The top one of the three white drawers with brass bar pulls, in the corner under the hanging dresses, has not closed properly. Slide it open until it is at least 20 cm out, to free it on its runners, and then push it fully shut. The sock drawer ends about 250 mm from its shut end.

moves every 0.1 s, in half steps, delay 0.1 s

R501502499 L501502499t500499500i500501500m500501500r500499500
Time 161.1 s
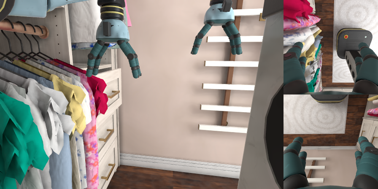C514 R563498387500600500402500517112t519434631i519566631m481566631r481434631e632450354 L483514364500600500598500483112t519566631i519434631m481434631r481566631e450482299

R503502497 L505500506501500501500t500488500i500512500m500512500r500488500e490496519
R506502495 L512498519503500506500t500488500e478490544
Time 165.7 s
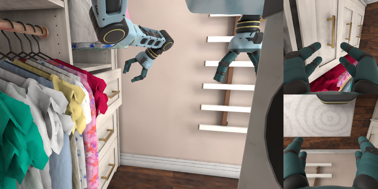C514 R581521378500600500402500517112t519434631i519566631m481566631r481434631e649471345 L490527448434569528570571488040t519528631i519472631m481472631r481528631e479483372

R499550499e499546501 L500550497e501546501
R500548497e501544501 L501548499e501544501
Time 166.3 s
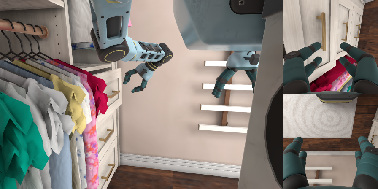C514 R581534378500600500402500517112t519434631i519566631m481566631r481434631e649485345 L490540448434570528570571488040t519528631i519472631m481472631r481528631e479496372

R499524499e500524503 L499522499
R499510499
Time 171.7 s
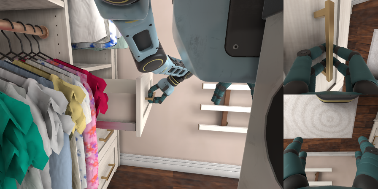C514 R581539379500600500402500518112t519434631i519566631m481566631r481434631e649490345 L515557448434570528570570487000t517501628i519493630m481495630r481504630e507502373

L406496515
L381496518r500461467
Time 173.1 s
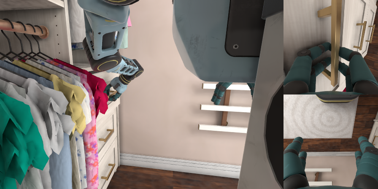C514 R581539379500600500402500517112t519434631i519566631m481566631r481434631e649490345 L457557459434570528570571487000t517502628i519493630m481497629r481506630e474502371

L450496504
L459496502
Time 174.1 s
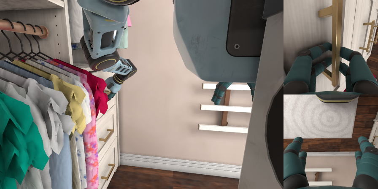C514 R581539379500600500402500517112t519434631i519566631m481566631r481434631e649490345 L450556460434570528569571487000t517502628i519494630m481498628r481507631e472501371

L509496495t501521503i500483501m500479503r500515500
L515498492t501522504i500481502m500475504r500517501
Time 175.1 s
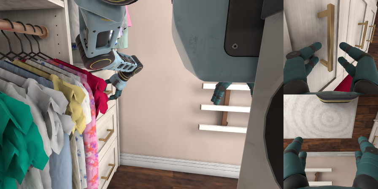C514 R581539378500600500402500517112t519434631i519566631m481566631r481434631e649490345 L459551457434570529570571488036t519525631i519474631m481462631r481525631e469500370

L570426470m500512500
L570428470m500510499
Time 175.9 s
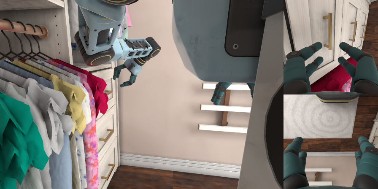C514 R581539378500600500402500517112t519434631i519566631m481566631r481434631e649490345 L477533450435570529570570488035t519525631i519474631m481475631r481525631e469498371

hold
hold
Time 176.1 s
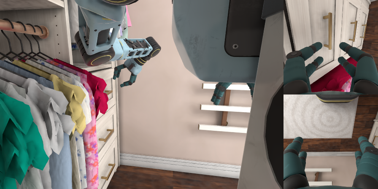C514 R581539378500600500402500517112t519434631i519566631m481566631r481434631e649490345 L477533450434570529570570488035t519525631i519474631m481475631r481525631e469498371

hold
hold
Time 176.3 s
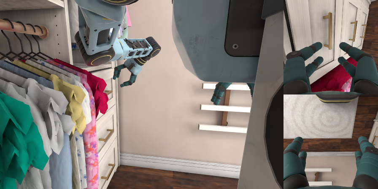C514 R581539378500600500402500517112t519434631i519566631m481566631r481434631e649490345 L477533450434570529570571488035t519525631i519474631m481475631r481525631e469498371

hold
hold
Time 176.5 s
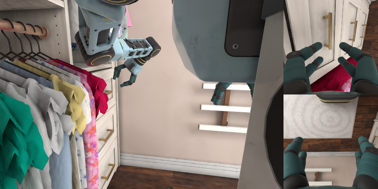C514 R581539378500600500402500517112t519434631i519566631m481566631r481434631e649490345 L477533450434570528570571488035t519525631i519474631m481475631r481525631e469498371

hold
hold
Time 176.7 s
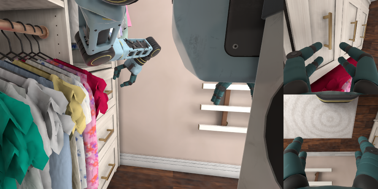C514 R581539378500600500402500517112t519434631i519566631m481566631r481434631e649490345 L477533450434570528570571488035t519525631i519474631m481475631r481525631e469498371

done
